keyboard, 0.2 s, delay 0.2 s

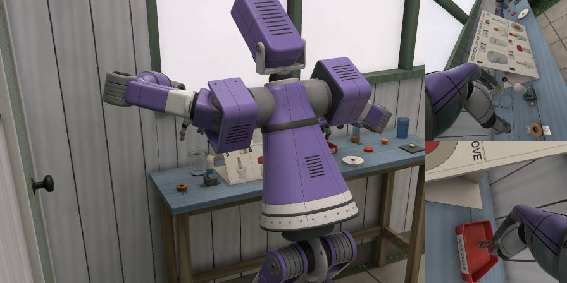R 468 799 2069, 19 90 39, -90 0 43, 3, tips 15 34 125, 16 57 126, 7 45 62, -10 44 56. L -101 632 1733, -16 98 13, -69 -1 -72, 80, tips 15 1 124, 24 -95 125, 6 -94 125, -10 -40 66. Base. Camera 863, -1 36 93, 100 3 0

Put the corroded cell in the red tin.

R> f3 x3 thumb -1 -9 3 index -2 10 3 L> a17 r4 s12 i2 q3 j2
